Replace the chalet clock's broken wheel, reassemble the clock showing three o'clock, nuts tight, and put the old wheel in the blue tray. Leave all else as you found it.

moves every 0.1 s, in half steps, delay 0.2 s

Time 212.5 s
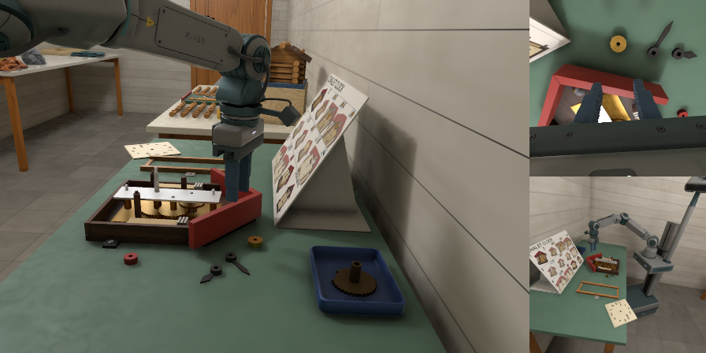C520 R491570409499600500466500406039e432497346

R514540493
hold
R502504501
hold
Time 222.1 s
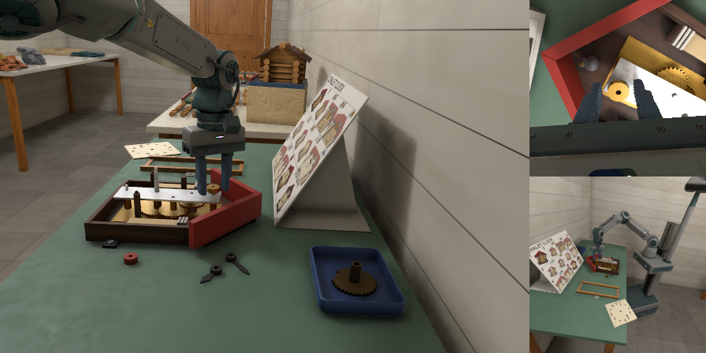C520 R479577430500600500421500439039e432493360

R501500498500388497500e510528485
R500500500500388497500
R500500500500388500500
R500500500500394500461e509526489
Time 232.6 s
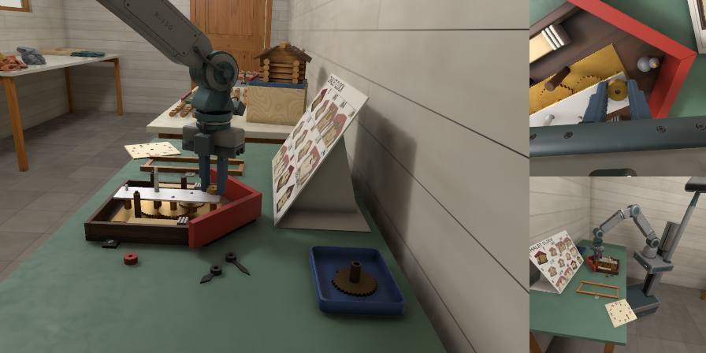C520 R479577430500600500588500452024e415473389

hold
R500504500500498500515
hold
hold
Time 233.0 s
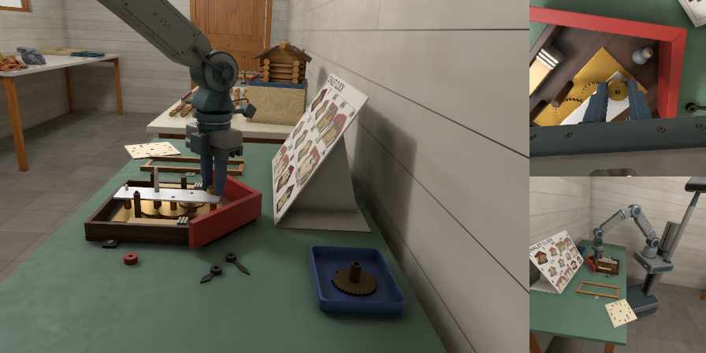C520 R479577430500600500576500436024e414473391

hold
R500500500500492500500
R500500500500452500500
R500500500500410500500
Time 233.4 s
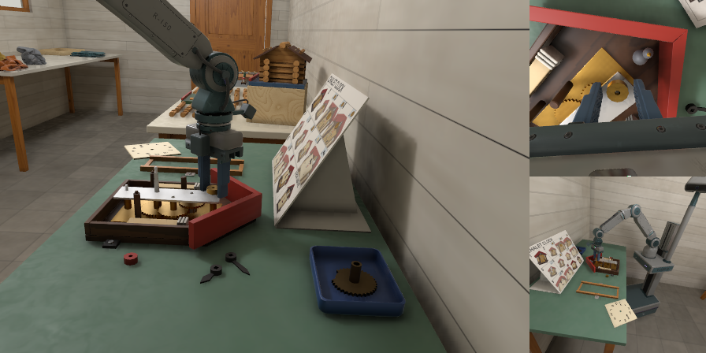C520 R479578430501600500577500436039e415473391

R500500500500392500500
R500500500500388500500
R500500500500388500500
R500500500500388500500e516512466
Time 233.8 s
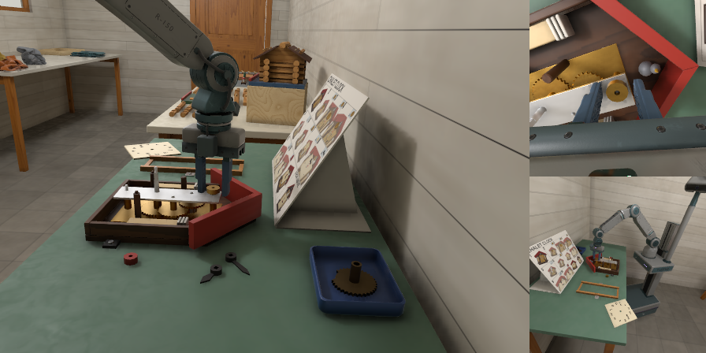C520 R479578430500600500599500486039e417474388

R500500500501388498500
R498498499501388498500
R498498499500386500500
R500500500500386500500e521518467
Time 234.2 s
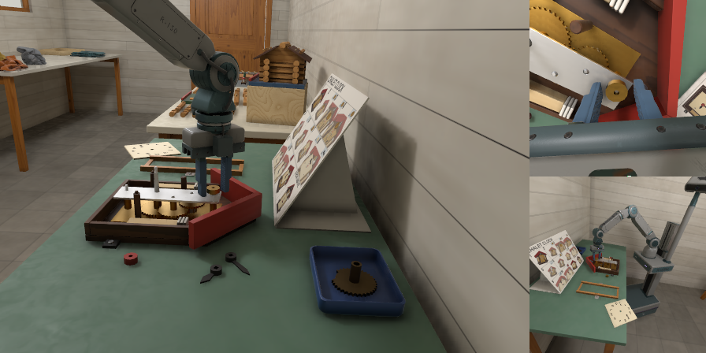C520 R479578430500600500576500565039e420476381

R502500501500388500500
R500500500500388500500
R500500500500388500500e516522469
R500500500501388498500
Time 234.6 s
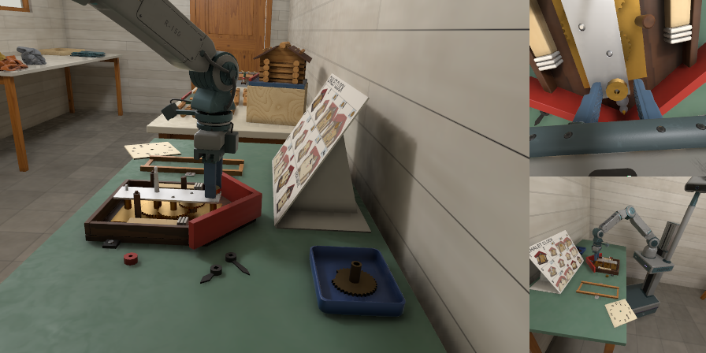C520 R479578430500600500502500600039e424479375

R501500498501388498500
R499500502500388500500e517524472
R500500500500388500500
R501500498501388498500
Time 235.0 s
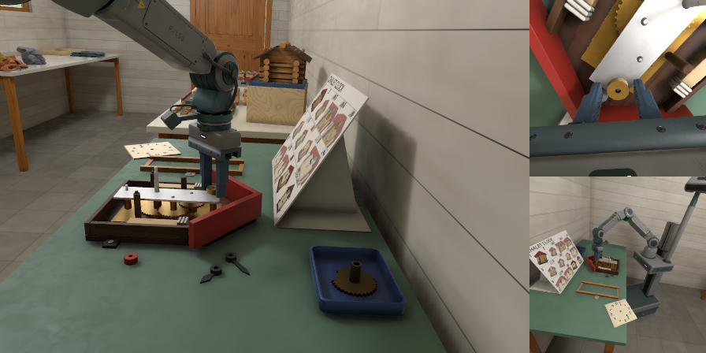C520 R479578430500600500426500568039e427483368

R498500499501388498500e514526475
R499500502498388499500
R501502498498388499500
R500500500501386498500e514528478
